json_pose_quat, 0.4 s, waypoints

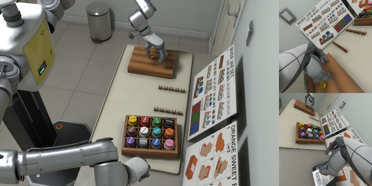R 614 -443 194, -1 0 -100, 57 82 0, 32, tips 13 17 134, 16 84 135, 7 47 80, -11 44 72. L 598 277 110, 2 -1 -100, -97 24 -2, 46, tips 14 -20 134, 26 -82 136, 7 -82 135, -11 -43 71. Base. Camera 694 -827 1099, -11 64 -76, 99 16 0
{"right": {"position": [0.614, -0.443, 0.194], "rotation": [0.003, -0.300, -0.954, 0.001], "gripper": 0.032, "thumb": [0.013, 0.017, 0.134], "index": [0.016, 0.084, 0.135], "middle": [0.007, 0.047, 0.080], "ring": [-0.011, 0.044, 0.072]}, "left": {"position": [0.598, 0.277, 0.110], "rotation": [0.004, -0.618, 0.786, -0.008], "gripper": 0.046, "thumb": [0.014, -0.020, 0.134], "index": [0.026, -0.082, 0.136], "middle": [0.007, -0.082, 0.135], "ring": [-0.011, -0.043, 0.071]}, "base": [0.000, 0.000, 0.000]}

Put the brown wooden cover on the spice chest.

{"right": {"position": [0.614, -0.442, 0.195], "gripper": 0.031}, "left": {"position": [0.582, 0.337, 0.097], "rotation": [0.006, -0.628, 0.778, -0.004], "gripper": 0.047, "thumb": [0.013, -0.020, 0.134], "ring": [-0.011, -0.043, 0.072]}}
